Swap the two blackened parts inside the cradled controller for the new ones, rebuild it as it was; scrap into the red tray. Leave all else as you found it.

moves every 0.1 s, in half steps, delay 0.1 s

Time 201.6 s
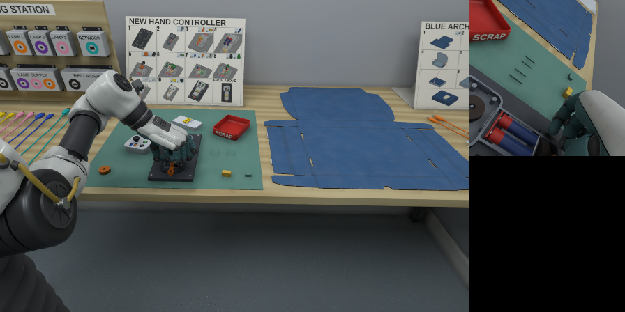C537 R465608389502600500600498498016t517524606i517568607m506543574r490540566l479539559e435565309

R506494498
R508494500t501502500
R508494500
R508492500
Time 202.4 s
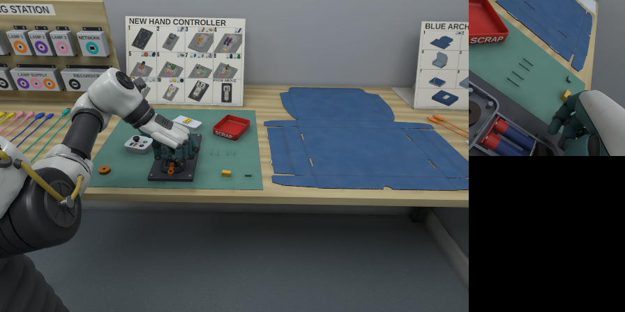C537 R466607389501600500600499498020t517521608i517569608m506543574r490540566l479539559e437564309

R508494500t501507496
R510494499
Rt501508496
R510498499
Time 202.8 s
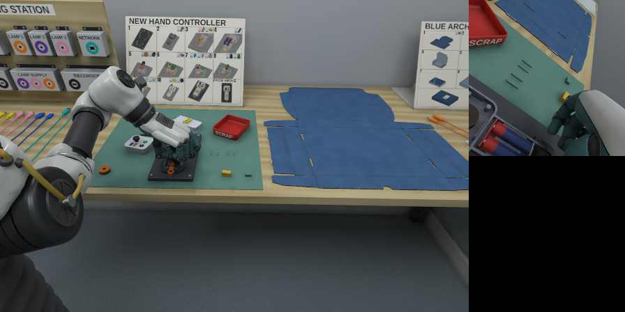C537 R467606389502600501600498498018t517523606i517569608m506543574r490540566l479539559e438564309

Rt500506497
R496498499
R487496499
R485498500t500504499
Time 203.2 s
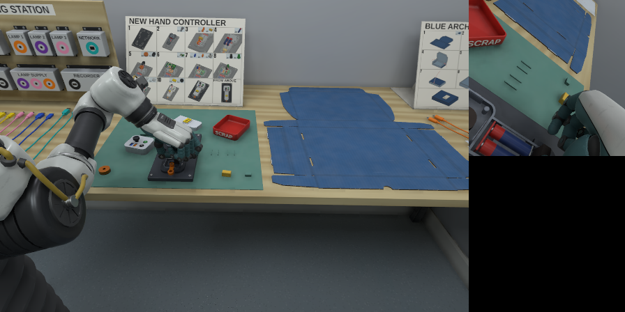C537 R467606389502600500600498498014t517527603i517569608m506543574r490540566l479539559e438564309

R488500501t500500502
R492504500t500496504
R496506499t500495503
R498504499
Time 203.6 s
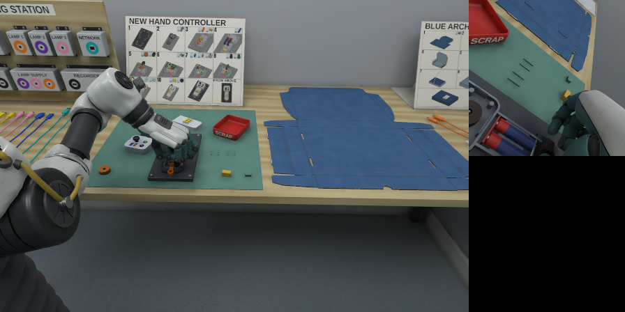C537 R465607389502600500600498498013t517527605i517569608m506543574r490540566l479539559e436564309

R498502499
hold
hold
Rt500505500i500495500
hold
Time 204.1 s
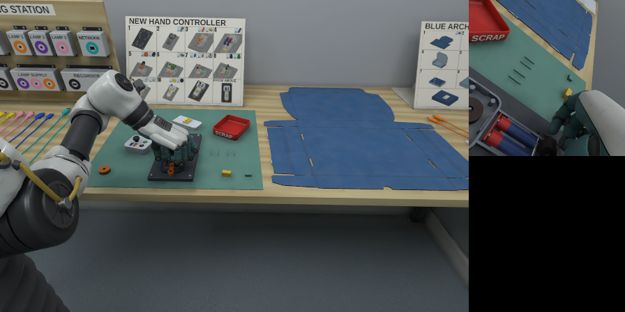C537 R465608389502600500600498498016t517525606i517569608m506543574r490540566l479539559e436565309

Ri500495500
Ri501495499
Rt500501500i501495499
Rt500502500i500495500
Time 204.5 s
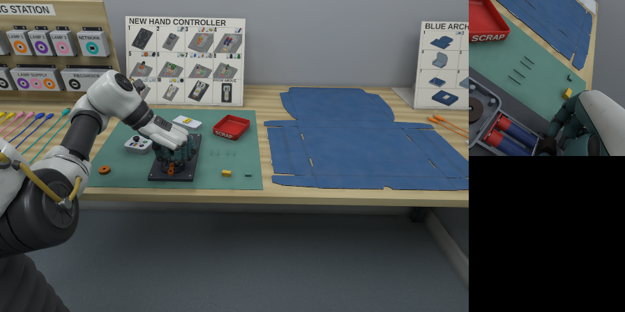C537 R465608389502600500600498498008t517530606i518563608m506543574r490540566l479539559e436565309

Rt500503500i500495500
Rt500504500i500501500
hold
Rt500503500
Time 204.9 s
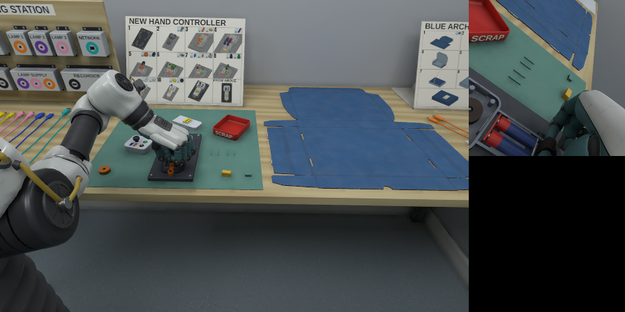C537 R465608389502600500600498498003t517533606i518559608m506543574r490540566l479539559e436564309

Rt500499499i500498499
Rt501501498i501495498m500500498r500500499l500500499
Rt501503498i501493498m500500497r500500497l500500497
Ri501494498m500500497
Rt500504499m500500497r500500497l501500497
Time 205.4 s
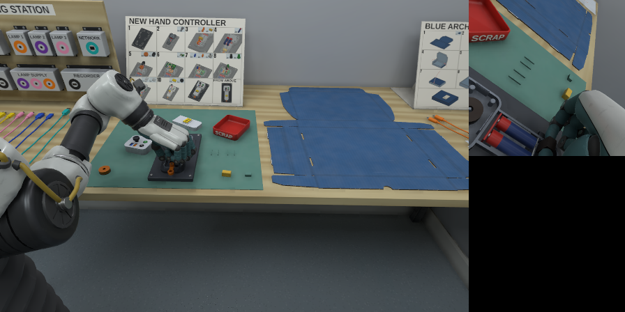C537 R465608389502600500600498498002t518534605i519559607m506543573r490540564l479539558e436565309

Ri501495498m500500497r500500497l501501498
Rm500500497l501501498
Ri500496498
Rt500501499i500498499m500500501r500500501l500499500
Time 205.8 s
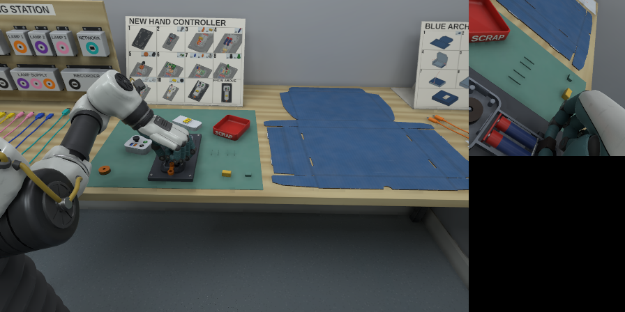C537 R465608389502600500600498498001t518535606i519559608m506544568r490540561l479540555e436564309

Rt500499500i500501500m500500502l500499501
Rt500496501i500503500
Rt500494501i500505500
Rt500491501i499510500m500500502r500500502l500500502
Rt500494500i499508500m500500503
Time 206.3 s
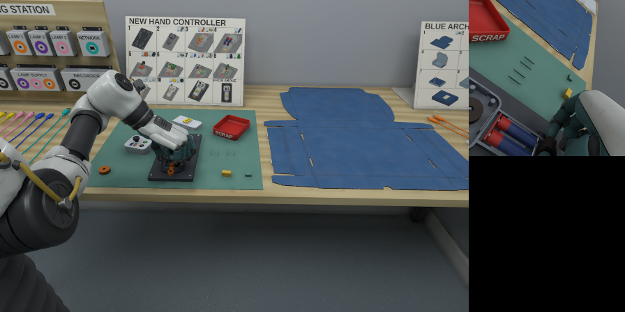C537 R465608389502600500600498498008t517530606i518563608m506543570r491540562l479539556e436565309

Ri499504500m500500503r500500502
Rm500500502r500500502l500500502
R492496500
R488498501m500500501r499500502l500500502
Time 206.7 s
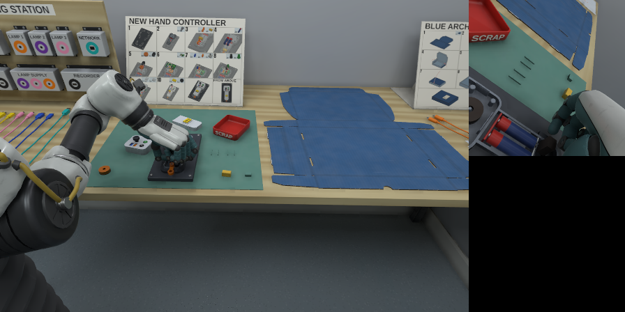C537 R465608389502600500600498498016t517525606i517569608m506543573r491540564l479539558e436565309

R492498500
R502498499
R506498498
R508498500
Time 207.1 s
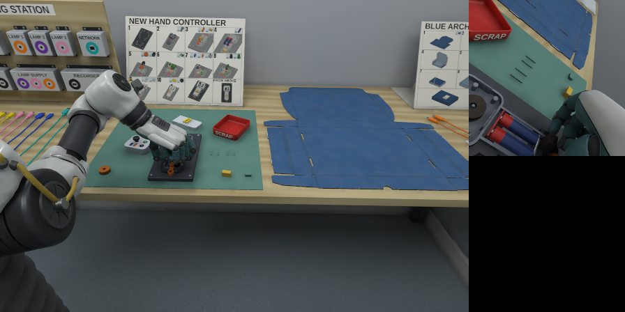C537 R464608389502600500600498498016t517525606i517569608m506543574r490540566l479539560e435565309

R506496500
R506494498
R504492499
R502492499
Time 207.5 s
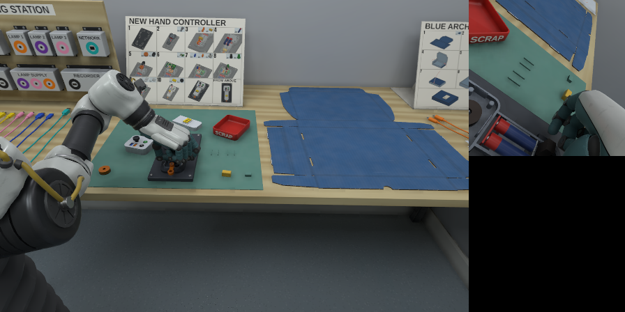C537 R466608389502600500600498498016t517525606i517569608m506543574r490540566l479539560e436564309

hold
R500494500
R502494499
R502492499
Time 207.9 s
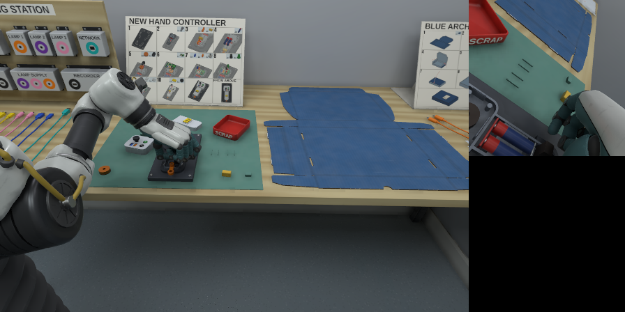C537 R467607389502600500600498498016t517525606i517569608m506543574r490540566l479539560e437564309

R502494499
R502494499
R504496499
R504496499
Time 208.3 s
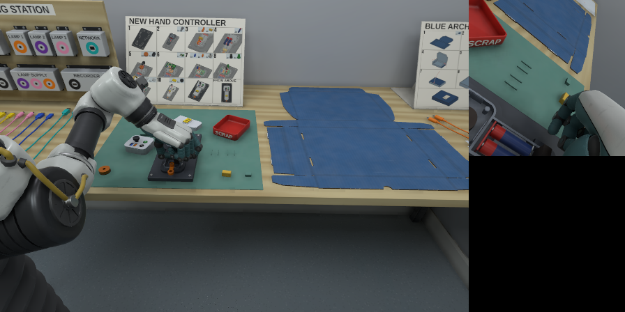C537 R467606389502600500600498498016t517525606i517569608m506543574r490540566l479539560e438564309

hold
hold
R494496500t499500500
R487496499
R484498500
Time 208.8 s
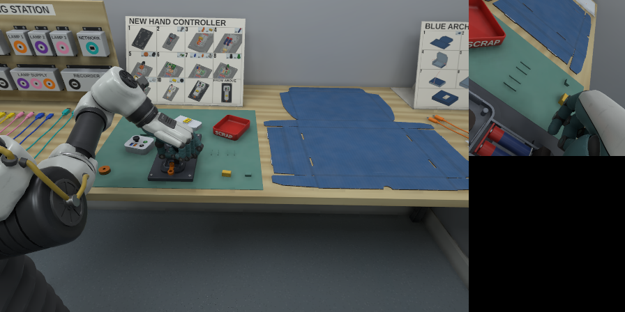C537 R468606389502600500600498498016t517525607i517569608m506543574r490540566l479539560e438564309

R485502500
R492506500
R496508499
hold
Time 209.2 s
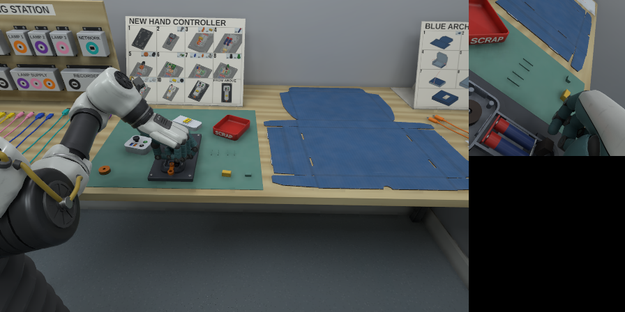C537 R465607389502600500600498498016t517525607i517569608m506543574r490540566l479539560e436564309

hold
R500498500
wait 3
Rt501505500i501495500
hold
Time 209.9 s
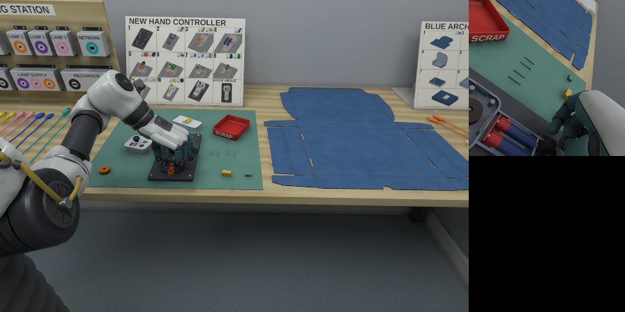C537 R465608389502600500600498498016t517525607i517569608m506543574r490540566l479539560e436564309

Ri501495500
Rt500502500i500495500
Ri500495500
Rt500502500i500495500
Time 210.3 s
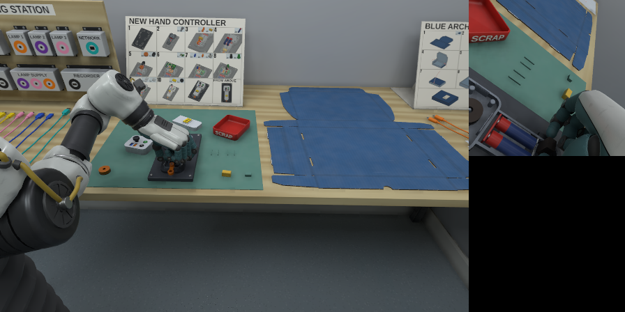C537 R465608389502600500600498498008t517530607i518563608m506543574r490540566l479539560e436564309

Rt500503500i500495500
Rt500504500i501495500
Rt500504499i500500499
Rt500502500
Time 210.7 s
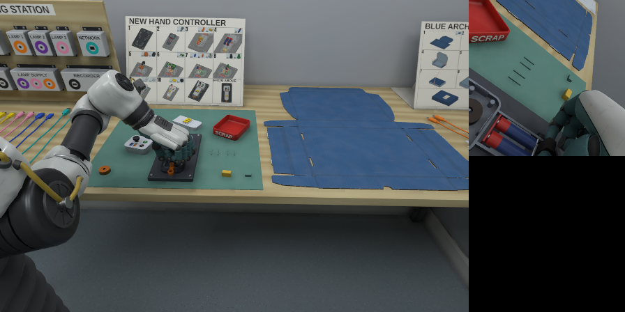C537 R466608389502600500600498498003t517532607i518558609m506543574r490540566l479539560e436564309

Rt501501499i501496498
Rt500502498i501493497m500500497r500500497l500500498
Rt500504497i501492497l501500497
Rm500500497
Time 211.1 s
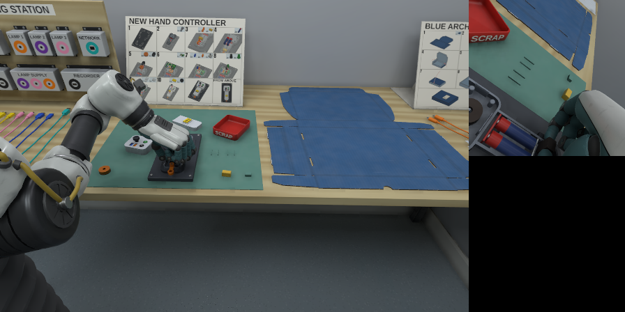C537 R466608389502600500600498498002t517533606i518558608m506543573r490540565l478539559e436564309

Rm500500497r500500497l501501497
Rm500500497
Rm500500497r500500497l501500498
Rm500500497r500501497l500500498
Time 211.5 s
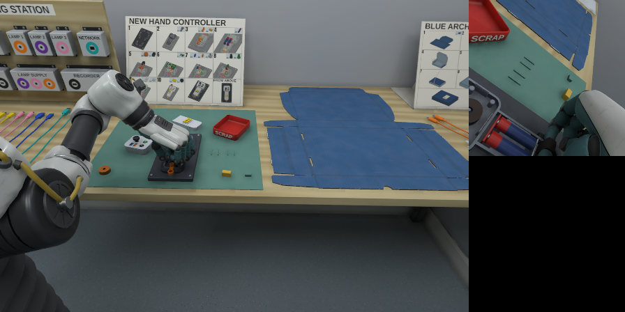C537 R466608389502600500600498498002t517534606i518558608m506543569r490540561l479540555e436564309

hold
R496496499t501504498m500500497r500501497l500500498
R496494499
R498492501m500500497r500501498l500501498
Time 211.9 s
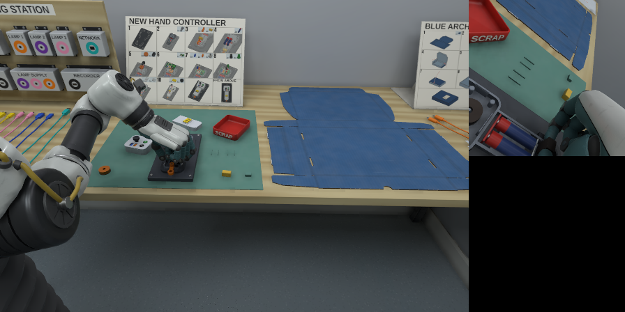C537 R466608389502600500600498498002t518534606i518558608m507544565r490541558l478540553e436564309

R498490501
R496486501
R496484499m500502499r500501499l500501499
R498484499
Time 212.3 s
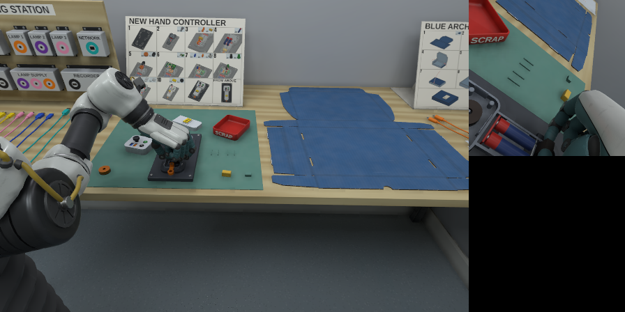C537 R465607389502600501600498498002t518534606i518557609m507544563r490542557l478541551e436564309

R499486498
R500488500
R500492500
hold
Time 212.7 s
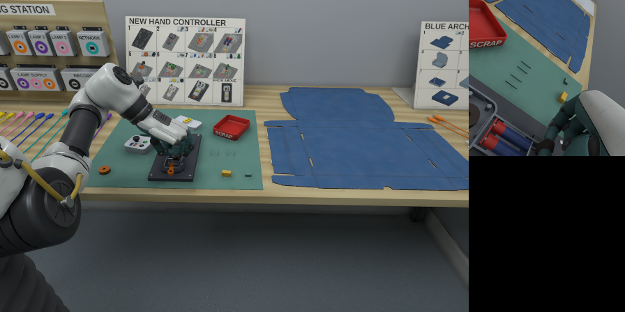C537 R465604389502600500600498498003t518534606i518557609m507545562r490542556l478542551e436564309

hold
hold
R498486499
R498474501
R505464509500496500500
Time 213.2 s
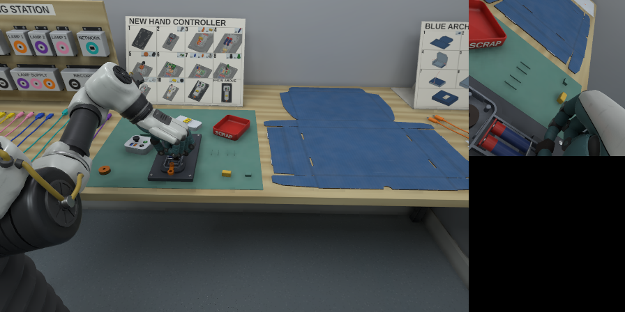C537 R465603389502600500600498498003t518534606i518557609m507545562r490542556l478542551e436564309

R512460520500490500500t499503498r500501500
R524470539499482498500
R533486557499474498500
R542496567500466500500
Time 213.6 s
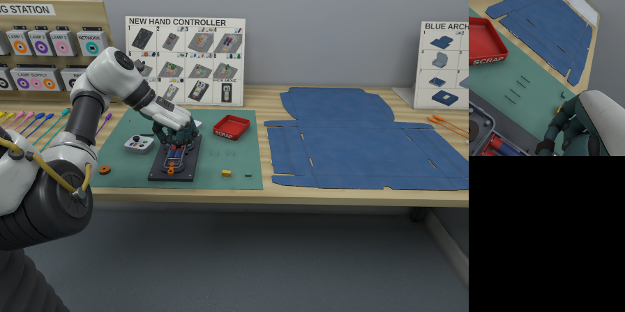C537 R468597393502600501600498505003t518534606i518558609m507545562r490543556l478542551e440563312

R545496572500464500500
R548496576500462500500
R549496578500462500500
R548496576502462499500
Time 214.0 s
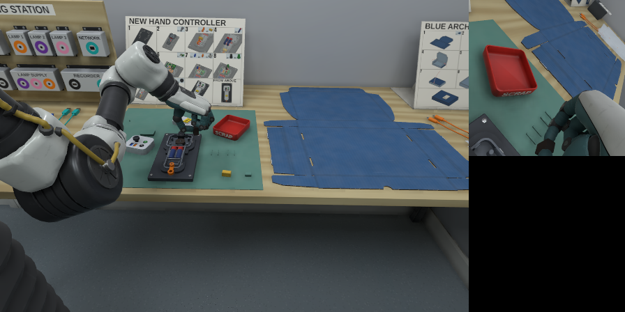C537 R478597409502600500595498530003t517534606i518558609m507545562r490543556l478542551e448559321

R546496576502462499500
R547496578502462499500
R546496576502462499500
R545496570502464499500
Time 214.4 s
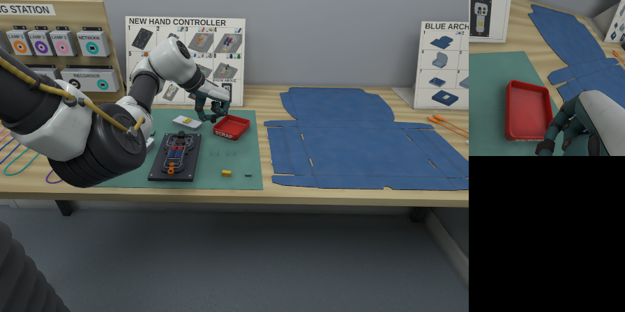C537 R488597425502600500583499555003t517534606i518558609m507545562r490543556l478542551e454553331

R541498563502468499500
R530512548502476499500
R519524530502484499500
R506530513
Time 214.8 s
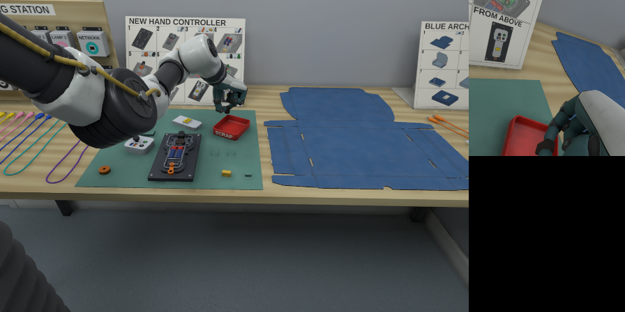C537 R497598439501600501569498573003t517534606i518558609m507545562r490543556l478542551e456546343

R499524502502496499500
R498512499
hold
R497496497
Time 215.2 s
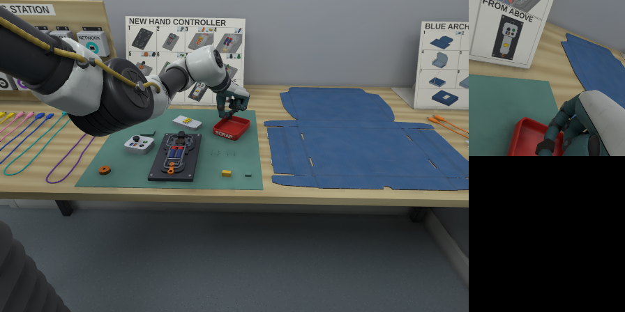C537 R498604441501600501566498576003t517534606i518558609m507545562r490543556l478542551e454544346

hold
R497498497
R496502495
R493508490
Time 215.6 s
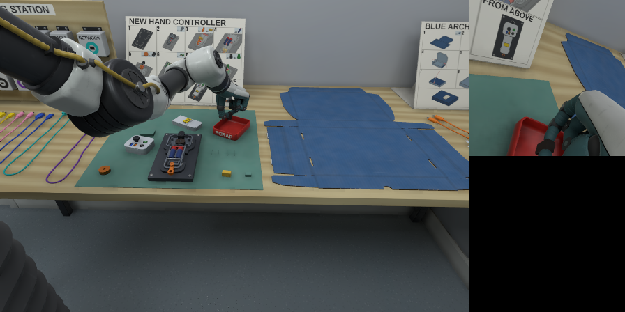C537 R498604441501600502566498576003t517534606i518558609m507545562r490543556l478542551e454544346

R493520490
R494530493
R496528495
R497520497
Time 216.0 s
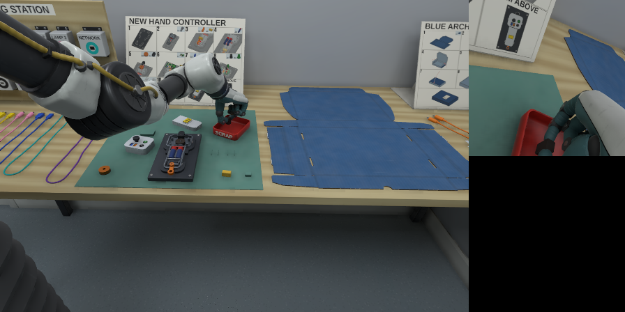C537 R498609439501600502566498575003t517534606i518558609m507545562r490543556l478542551e453545346

hold
hold
hold
R499498496
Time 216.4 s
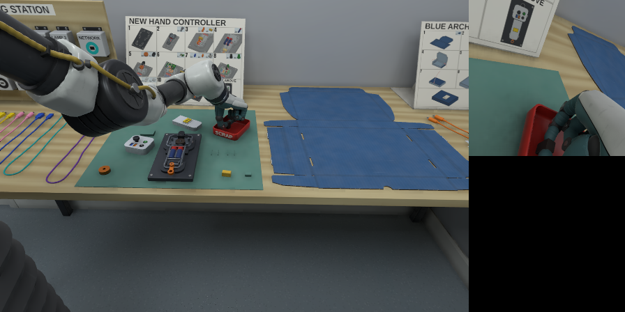C537 R497611439501600502566498575003t517534606i518558608m507545562r490543556l478542551e451545347

Rt500502499i501495497
Rt500501500i500498499
Rt500499500i500501500
Rt500496501i500503500
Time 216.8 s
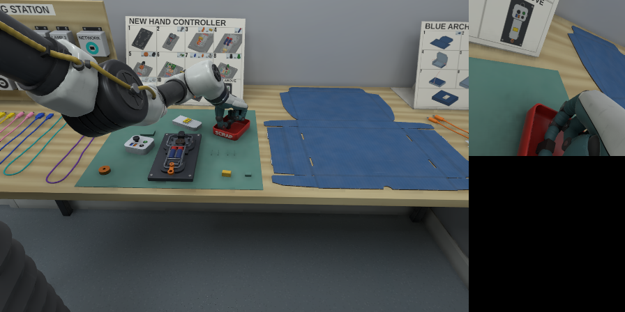C537 R497611439501600502566498575003t517534606i518558608m507545562r490543556l478542551e452545347

Rt500494501i499505500
hold
Rt500500499i499504500m500499504r500499502l500499501
Rm500499506r500499504l501498505
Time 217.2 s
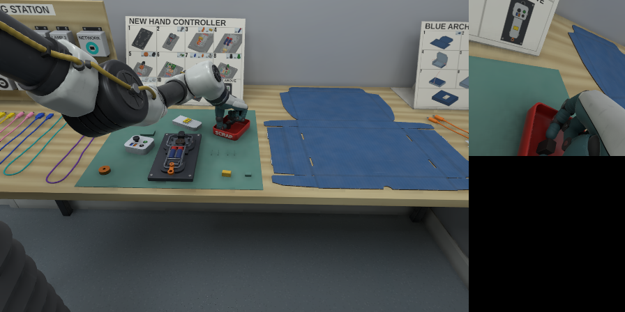C537 R497612439501600502566498575011t517528607i518563608m507545563r490543556l478542551e451545347

Rm500500506r500497505l500499504
R498490499m500500506r500498506l501499503
R499482498i500500499m500499505r500500504l501498503
R499472496m500499504r500501504l501498503
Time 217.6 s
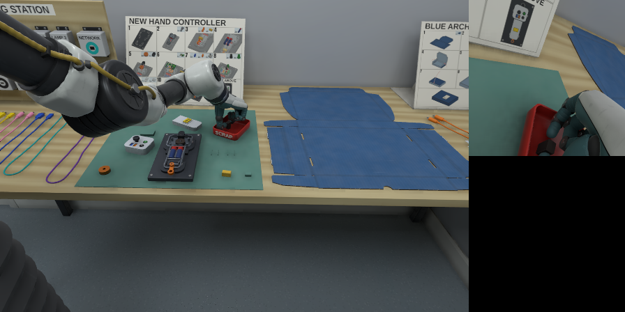C537 R497611439501600502566498575009t517530606i517565608m507544570r490540562l478540555e452545347

R499464496r500500502
R498468499m500500502r500500502l500500502
R498478499r500499501
R498488499l500501501
